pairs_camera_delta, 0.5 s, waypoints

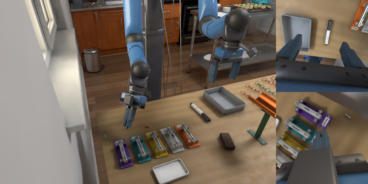R -42 128 750, -23 97 -1, -85 -20 49, 3. L 347 -60 764, 0 86 50, -95 16 -28, 94. Camera 1442, -3 -83 -56

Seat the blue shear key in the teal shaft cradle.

R: position x=+38 y=+33 z=-61 rotation rx=-2.7 ry=-30.7 rz=-25.7 grip=-3 | L: position x=+0 y=+0 z=+0
